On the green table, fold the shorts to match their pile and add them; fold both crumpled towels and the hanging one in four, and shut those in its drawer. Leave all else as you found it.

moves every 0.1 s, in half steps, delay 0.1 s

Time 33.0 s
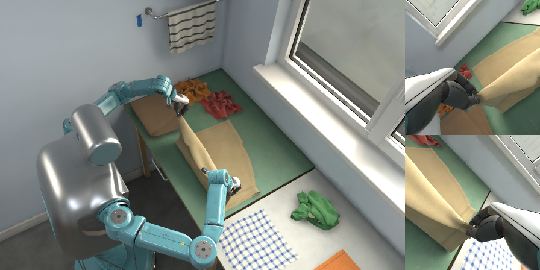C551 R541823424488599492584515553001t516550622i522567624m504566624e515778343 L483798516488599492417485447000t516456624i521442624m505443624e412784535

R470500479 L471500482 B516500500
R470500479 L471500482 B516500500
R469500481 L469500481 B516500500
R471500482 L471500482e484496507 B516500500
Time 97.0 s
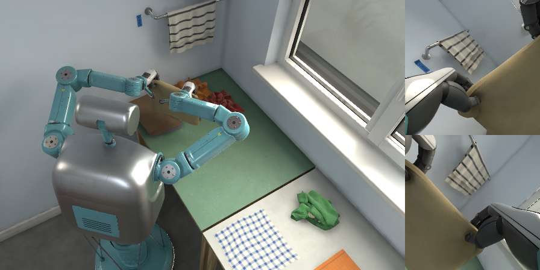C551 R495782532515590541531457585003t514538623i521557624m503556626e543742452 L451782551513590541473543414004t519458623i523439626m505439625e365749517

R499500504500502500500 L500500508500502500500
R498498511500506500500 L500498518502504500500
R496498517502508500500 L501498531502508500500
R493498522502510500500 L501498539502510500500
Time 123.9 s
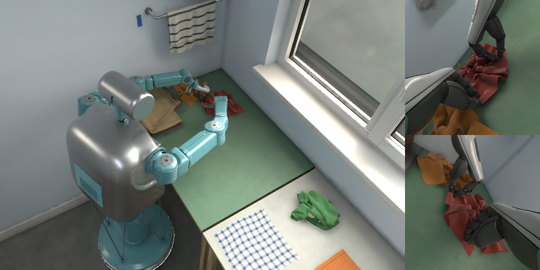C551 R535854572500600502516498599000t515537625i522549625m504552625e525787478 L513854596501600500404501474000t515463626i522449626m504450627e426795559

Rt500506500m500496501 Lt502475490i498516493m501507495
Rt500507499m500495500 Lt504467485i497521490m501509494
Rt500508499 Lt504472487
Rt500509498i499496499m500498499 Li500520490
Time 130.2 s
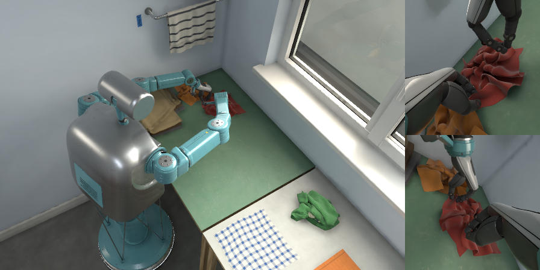C551 R535846571500600501516499599000t514543623i523551625m504550625e529780476 L515854598500600500408500460002t516461622i521445623m504442624e431794555

Lt500499500i500501500m500501500
Lt499502501i500500501m500500501
Lt499503501
Li500499501
Lt500502501
Lt500502501
Lt500502501
Lm500500501
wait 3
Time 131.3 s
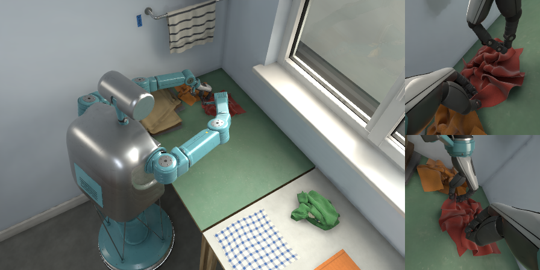C551 R535846571500600501516499599000t514543623i523551625m504550625e529780476 L515854598500600500408500460003t515463623i521446624m504444624e432794554

Lt500499500i500501500
Lt500495498i500503499m500502499
Lt501491497i499506498m500503499
hold
hold
Li500504499
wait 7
L500500500
hold
hold
L497496500
L496492498
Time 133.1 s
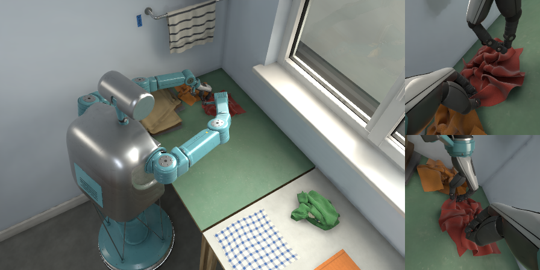C551 R535846571500600501516499599000t514543623i523551625m504550625e529780476 L515854598500600500409500460001t516462623i521447624m504445624e431794555

L496486498500502500500
L496482495500504500500e485488516
L495480497500504500500
L495480497500504500500
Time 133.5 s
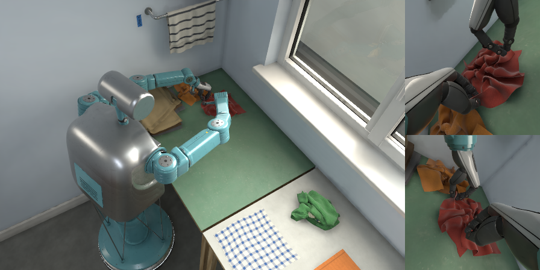C551 R535846571500600501516499599000t514543623i523551625m504550625e529780476 L514851597500600500408500461001t516462623i521447625m504445624e428792558

L495478497500504500500
L495480497
L495484497500502500500
L496490498
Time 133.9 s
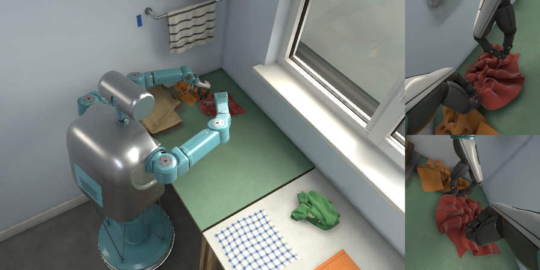C551 R535846571500600501516499599000t514543623i523551625m504550625e529780476 L513847597500600500407500463001t516462623i521447625m504445624e425791561

L499494498
hold
hold
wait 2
R502502493
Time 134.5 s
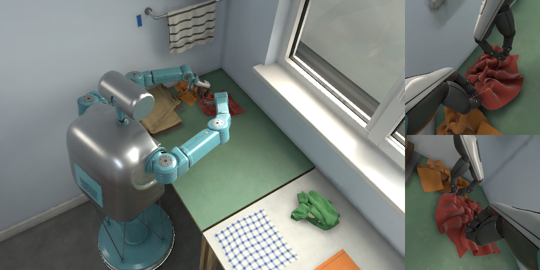C551 R535846571500600501516499599000t514543623i523551625m504550625e529780476 L513846597500600500407500464001t516462623i521447625m504445624e424790561

R504504486499502498500
R509508479497506500500
R507512478498508501500
R504516480
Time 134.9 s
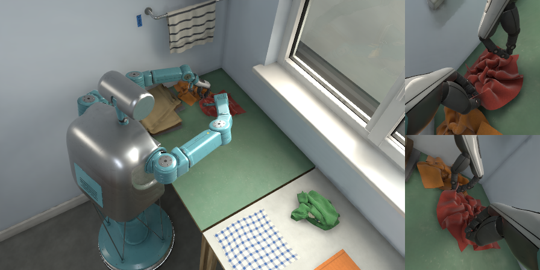C551 R536847567500600500519500598000t514543623i523552625m504550625e531779473 L513846597500600500407500464001t516462623i521447625m504445624e424790561

R504518486500502500500
R501522492
R500526494
R500524497
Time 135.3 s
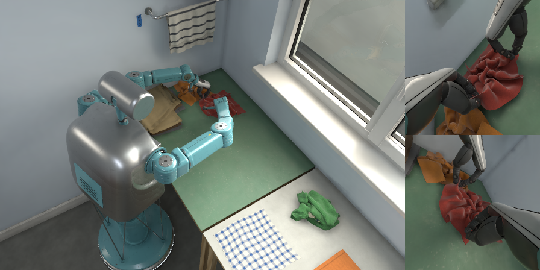C551 R536852565500600500520500598000t514543623i523552625m504550625e533781472 L513846597500600500407500464001t516462623i521447625m504445624e424790561

R502518499
R500510500t501512496i498488496m500493498
Rt503522490i497482492m500490496
Rt504527487i496479490m501489495
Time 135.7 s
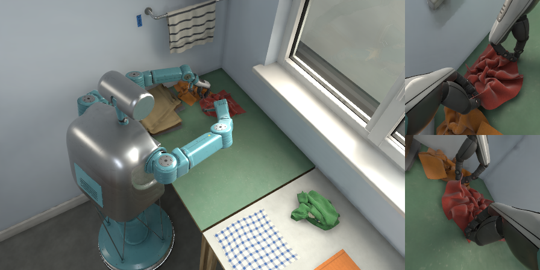C551 R536854565500600501520499598000t513545623i522549625m503547625e532783472 L513846597500600500407500464001t516462623i521447625m504445624e424790561

hold
Rt506525488
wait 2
R499502490t506525488i497481490 L499500493500502500500
R497502481500502500500e512484487 L497500484
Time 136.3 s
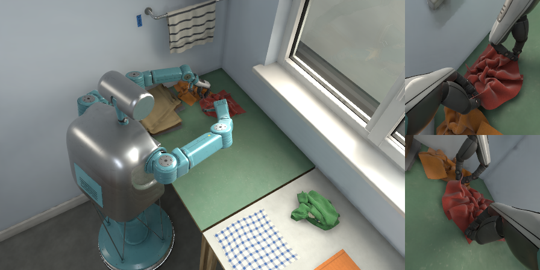C551 R536854565500600500520500598000t512547623i521548625m502547625e533782472 L513846596500600500407500464001t516462623i521447625m504445624e424790561

R497502469500504500500 L495500473500502500500
R493502461498504501500 L493498464500504500500
R492502454498504501500 L492500460
R492502451500504500500 L494500456498504501500
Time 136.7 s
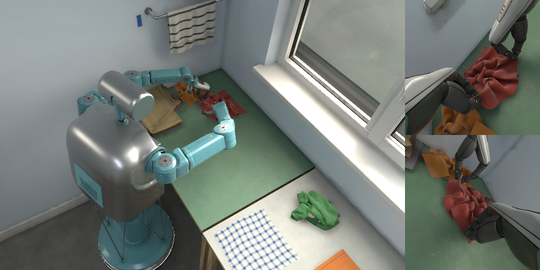C551 R535854558500600500522500597000t512548623i522546624m502547625e538778466 L512845590500600501406500466001t516462623i521447625m504445624e419791564

R493502448500504500500 L492498454498504501500
R493502448498504501500 L492498454500504500500
R491502450498504501500e521488463 L492498454500504500500e482496510
R492502451498504501500 L492498457500506500500
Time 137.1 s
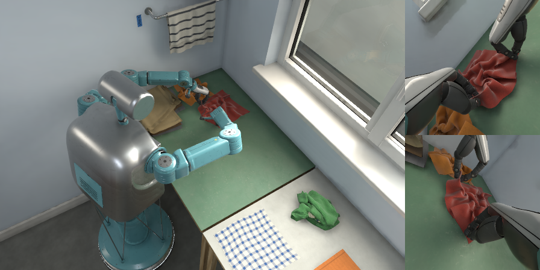C551 R534854548500600500525499597000t512548623i522546624m502547625e543776458 L510845580500600500405500468001t516462623i521447625m504445624e415791566

R492502451500504500500 L492496457
R492502451500504500500 L494498456497504500500
R491502452498504501500 L493500458498504501500
R493502458498504501500 L493500461498504501500
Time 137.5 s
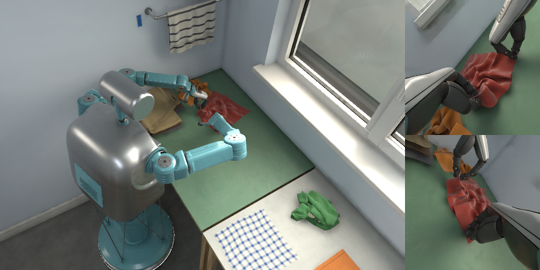C551 R532854537501600501528499596000t512548623i522546624m502547625e547776449 L509845571500600500404500471001t516462623i521447625m504445624e413791567

R495502467 L494500468
R496502474500502500500 L496498477500502500500
R498502486 L498500489500502500500
hold
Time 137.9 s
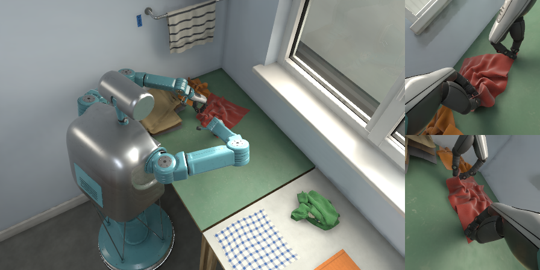C551 R531854531500600501530499595000t512548623i522546624m502547625e548776444 L508845565500600500404500473001t516462623i521447625m504445624e412792567

R500502500
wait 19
Ri497483491
R500498500t505518491i497488494m502495496
R500494500498502501500t503495500i500507501m501511500
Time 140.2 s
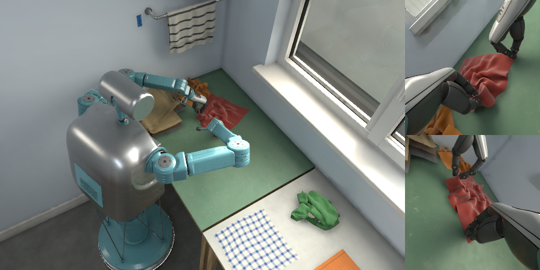C551 R531854530500600500530500595000t513548623i522547624m502548625e548776444 L508845565500600500404500474001t516462623i521447625m504445624e412792567

R501488502t503476502i500528502m500527501
R501484504500502500500t502467502i499529501m501527501e498486507
R503484503500504500500t501469502i499521500
R503486503500504500500i499513499m502512499
